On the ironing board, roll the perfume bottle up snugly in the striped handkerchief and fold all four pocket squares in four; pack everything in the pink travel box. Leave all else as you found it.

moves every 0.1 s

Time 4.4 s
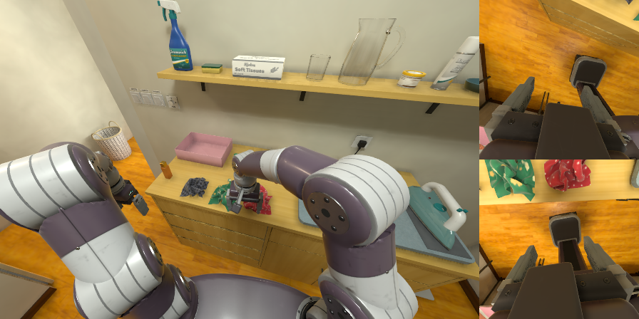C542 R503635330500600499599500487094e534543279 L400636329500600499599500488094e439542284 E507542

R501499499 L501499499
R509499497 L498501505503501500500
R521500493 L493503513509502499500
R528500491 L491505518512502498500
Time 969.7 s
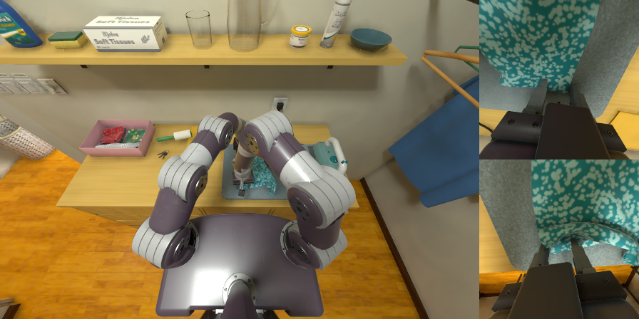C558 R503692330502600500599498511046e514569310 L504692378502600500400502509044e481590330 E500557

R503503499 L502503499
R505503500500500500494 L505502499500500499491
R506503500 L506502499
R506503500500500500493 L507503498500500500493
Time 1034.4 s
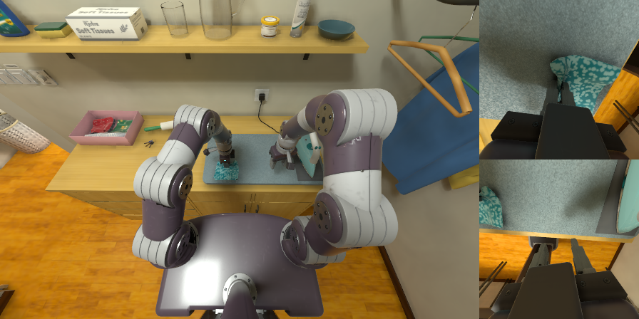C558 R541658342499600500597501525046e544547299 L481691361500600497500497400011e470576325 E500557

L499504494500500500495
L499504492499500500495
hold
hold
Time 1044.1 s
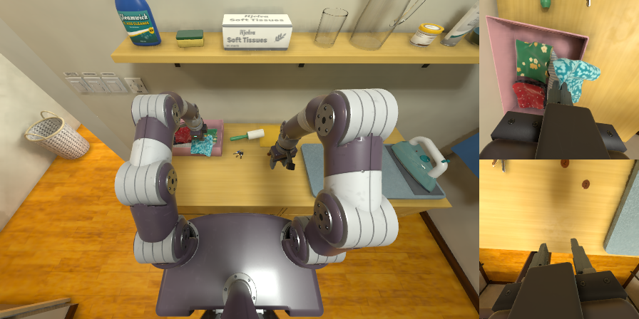C558 R541658342499600500597501525046e544546298 L449668390500598522500522402004e450567324 E500557

L500499499501500500500
hold
hold
hold
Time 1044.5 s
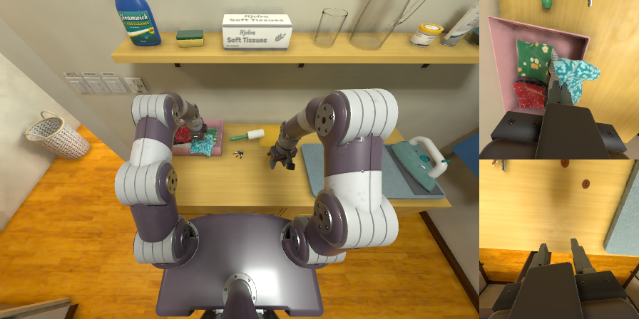C558 R541658342499600500597501525046e544546298 L449668390500597523500523403004e450567324 E500557

L500500507501500500500
L500501515502500500500
L500503517502500500500
L500504517502500500500
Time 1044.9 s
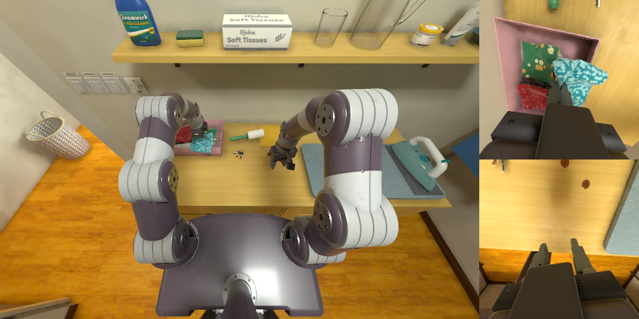C558 R541658342499600500597501525046e544546298 L449669395500597524500524403004e450570327 E500557

L500504516503500500500
L500504515
L500505515502500500500
L500506515502500500500
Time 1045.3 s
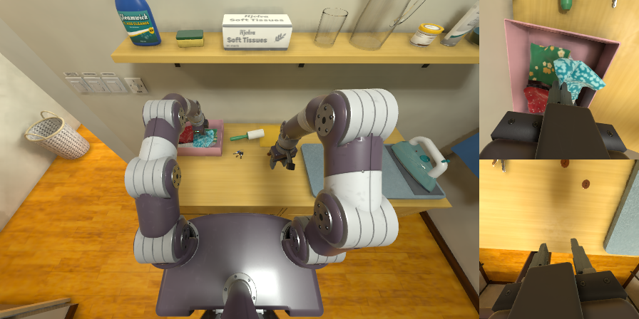C558 R541658342499600500597501525046e544546298 L449671402500597526500526403004e450576330 E500557

L500508514503500500500
L500508514
L500508513502499500500
L500509512502499500500
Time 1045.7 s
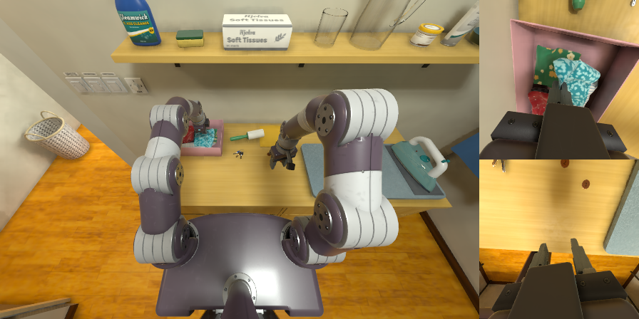C558 R541658342499600500597501525046e544546298 L449675409500596528500528404004e450582334 E500557

L500509512503500500500
L500509511
L499509510
L500510510
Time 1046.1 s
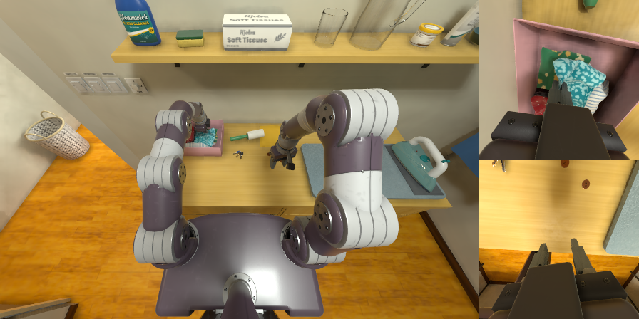C558 R541658342499600500597501525046e544546298 L449680414500595530500530405004e450589337 E500557

L500510509502500500500
L500509508
L500509507
L500509507502500500500
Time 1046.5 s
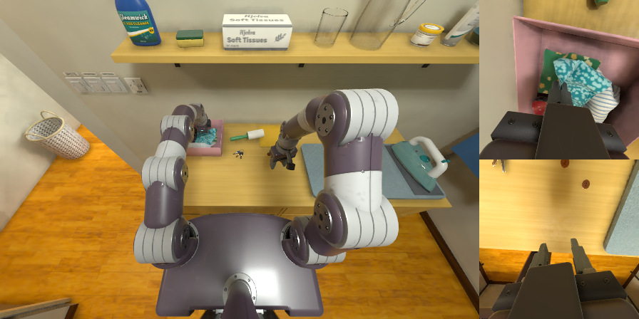C558 R541658342499600500597501525046e544546298 L449684418500595531500531405004e449596339 E500557

L500508507
L500508505502500500500
L500508504502500500500
L500507504503500500500
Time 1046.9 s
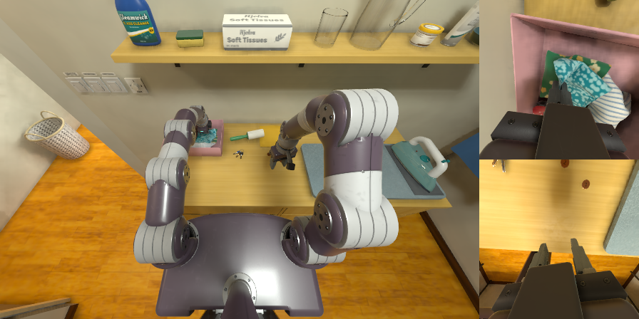C558 R541658341499600500597501525046e544546298 L449688421500594533500533406004e450602340 E500557

hold
L500500500
hold
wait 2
L501501499
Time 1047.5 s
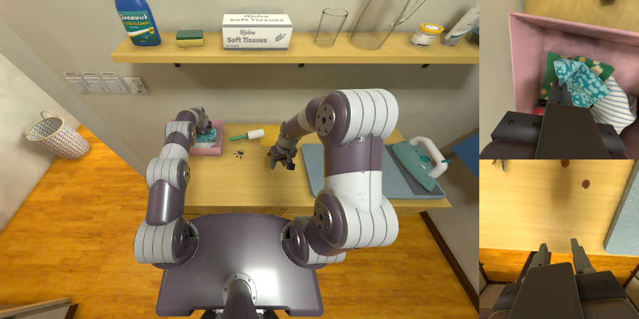C558 R541658342499600500597501525046e544546298 L449690422500594535500535406004e449603340 E500557

L501504500
L501506501499500501500
L501506500
L501506500
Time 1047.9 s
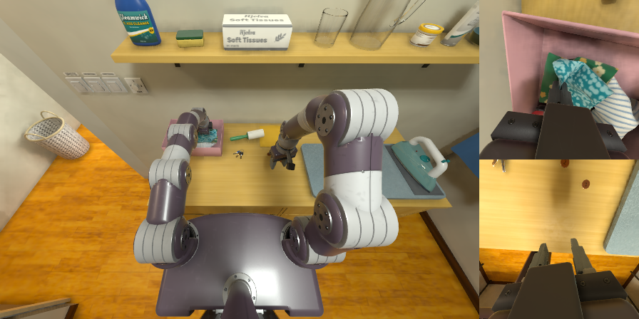C558 R541658342499600500597501525046e544546298 L449692422500594534500534406004e450607340 E500557

L501505500500500500526
L500502501
L500499503
L500497504
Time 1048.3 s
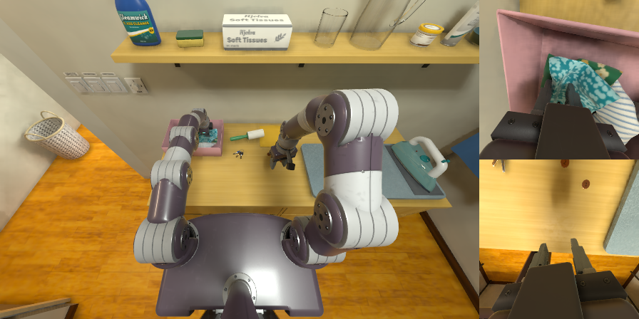C558 R541658341499600500597501525046e544546298 L449694424500594534500534406030e450610341 E500557

L500497503
L500497503
L500498502
hold
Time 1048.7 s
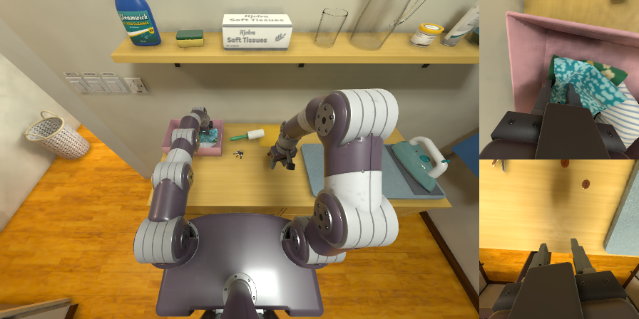C558 R541658341499600500597501525046e544546298 L449693426500594534500534406030e450614341 E500557

hold
hold
hold
L500495501
L500492503
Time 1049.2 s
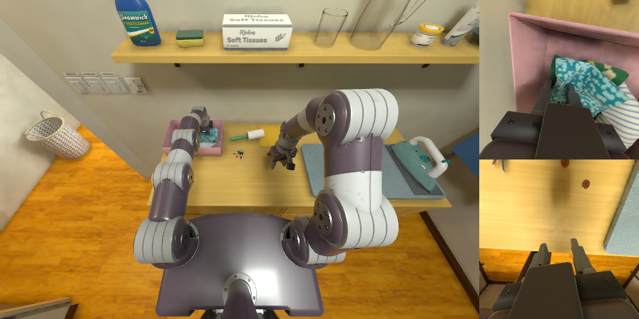C558 R541658341499600500597501525046e544546298 L449692426500594534500534406030e450614341 E500557

L500491502
L500491500
L500489498
L500487496
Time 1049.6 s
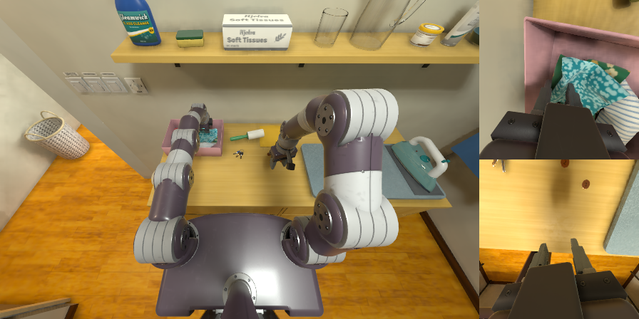C558 R541658341499600500597501525046e544546298 L449689427500594534500534406030e450613341 E500557

L500486494
L500485492
L500484490
L500484488
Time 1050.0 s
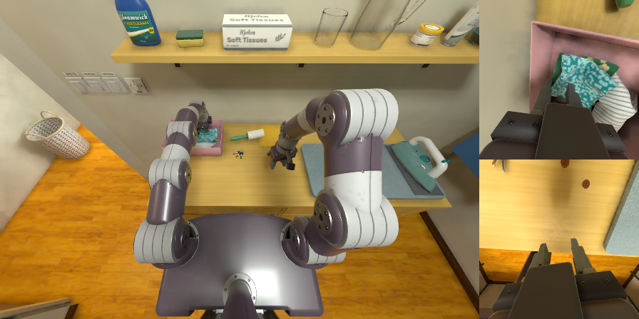C558 R541658341499600500597501525046e544546298 L449683424500594534500534406030e450602340 E500557

L500489491
hold
hold
hold
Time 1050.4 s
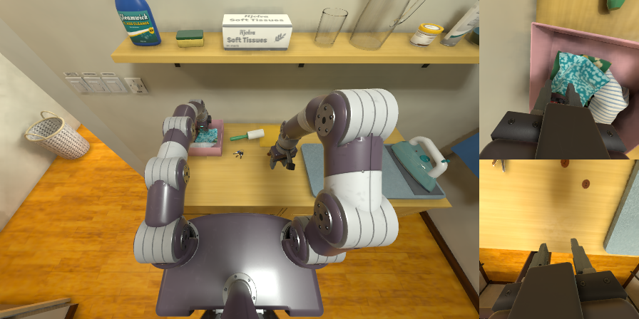C558 R541658342499600500597501525046e544546298 L449680423500594534500534406030e450598340 E500557

hold
L496499489499500500470
L492500481498500499500
L491501479497500499500
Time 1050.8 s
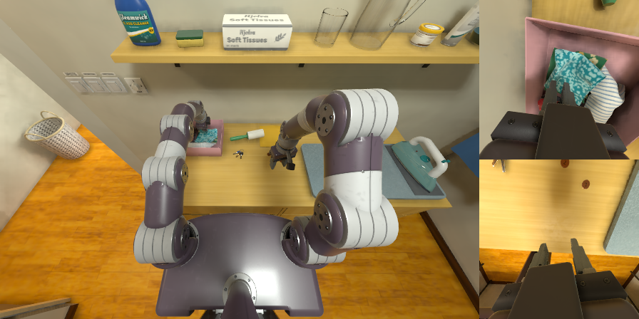C558 R541658341499600500597501525046e544546298 L447681419500595533500533405000e449594338 E500557

L492503480497500500500
L494504483497500500500
L496506485497500500500
L499509487497500500500
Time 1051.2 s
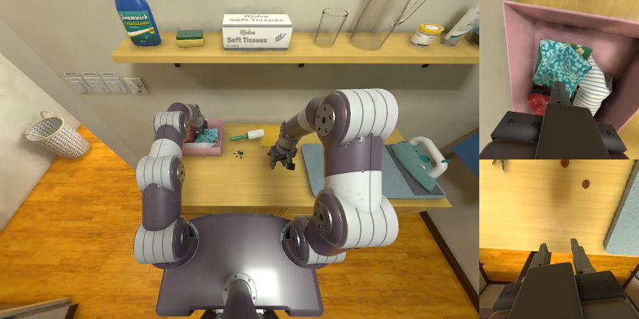C558 R541658342499600500597501525046e544546298 L445683412500596529500529404000e447590337 E500557

L500513488
L501513491499500500500
L502511493499500500500
L504506496
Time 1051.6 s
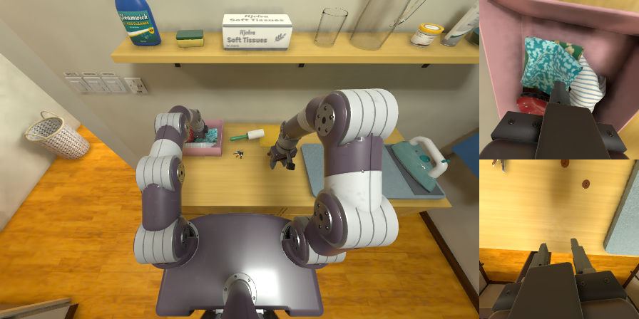C558 R541658342499600500597501525046e544546298 L445688408500596526500526404000e447592337 E500557

L506502498
L508500499
L510500498
L511500499
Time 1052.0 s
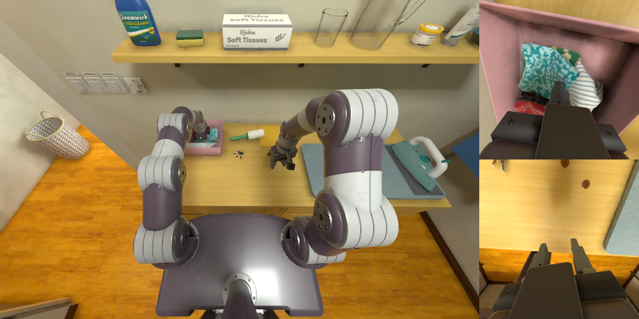C558 R541658342499600500597501525046e544546298 L448689408500597526500526403000e449592337 E500557

L511499499
L510500499
L510501499
L509502499
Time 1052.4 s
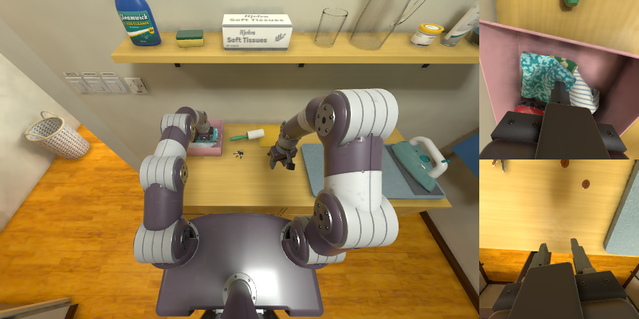C558 R541658342499600500597501525046e544546298 L453690408500597526500526403000e452593337 E500557

L509502499
L508503499
L508503499
hold
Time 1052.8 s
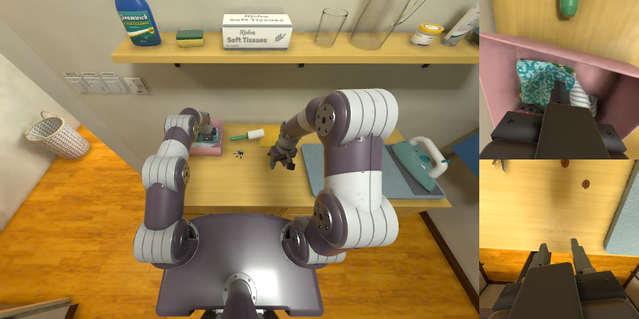C558 R541658342499600500597501525046e544546298 L456692408500597526500526403000e454594337 E500557

hold
L500499499
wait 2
L499500499
L498501500
L498502500499501500500
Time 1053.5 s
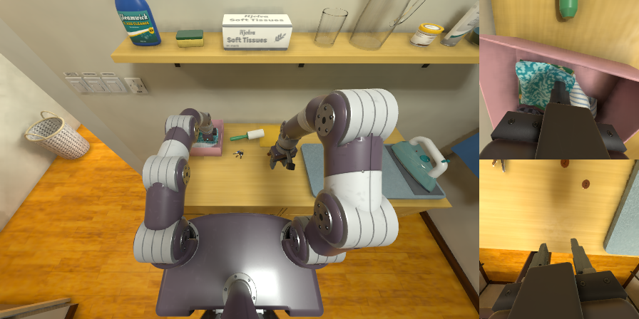C558 R541658342499600500597501525046e544546298 L456692408500597526500526403000e454595337 E500557

L498501499
L497501499
L497500499
L497500499
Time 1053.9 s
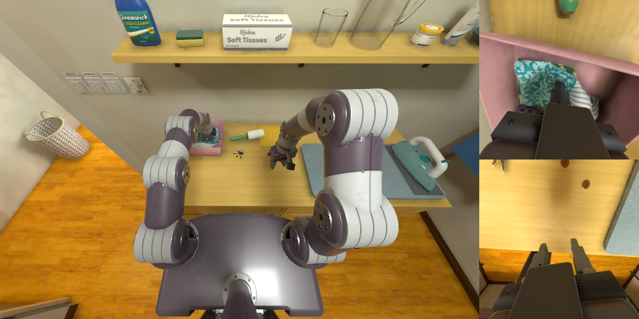C558 R541658342499600500597501525046e544546298 L455693408501597525499525403000e453596338 E500557

L496500499
L495500499
L495499499
L495499499
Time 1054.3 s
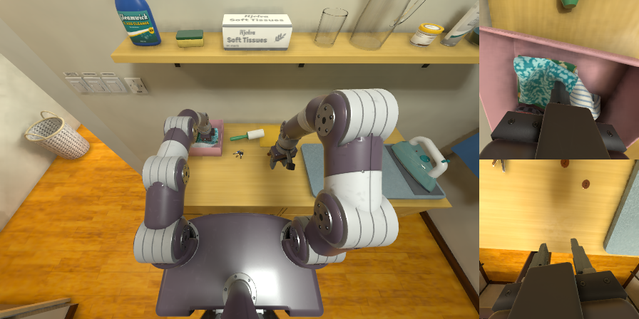C558 R541658342499600500597501525046e544546298 L453693408501597525499525403000e452596338 E500557

L496499499
hold
L499499499
hold
hold
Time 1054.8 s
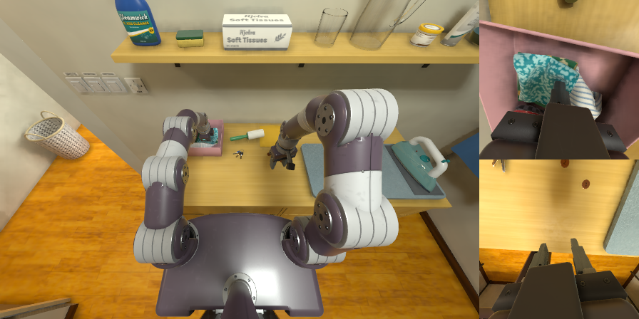C558 R541658342499600500597501525046e544546298 L452693408501597525499525403000e451596338 E500557

L500497498
L500494497501499500500
L500490498
L500487499
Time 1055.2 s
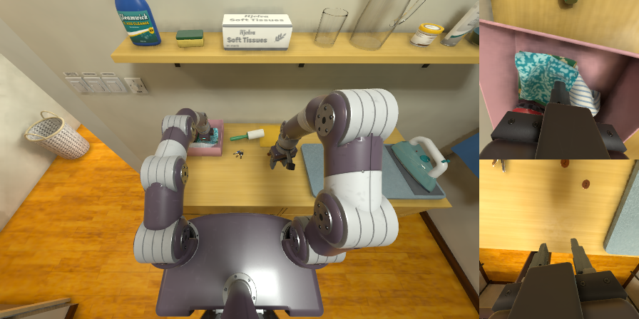C558 R541658342499600500597501525046e544546298 L452691408500597526500526403000e451594337 E500557

L498483501
L495478503
L491474505
L489472507500500501500
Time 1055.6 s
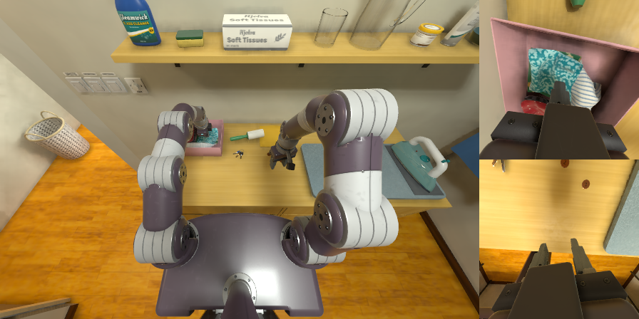C558 R541658342499600500597501525046e544546298 L450683410500597526500526403000e450589336 E500557

L492481505
hold
hold
L500499499
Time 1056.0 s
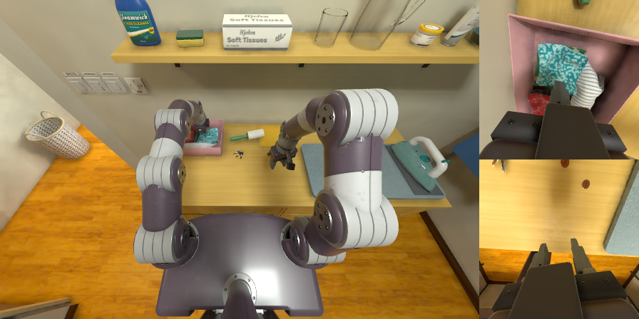C558 R541658342499600500597501525046e544546298 L448678411500597526500526403000e449587336 E500557

L501499498
L509500494
L518502491
L521503490
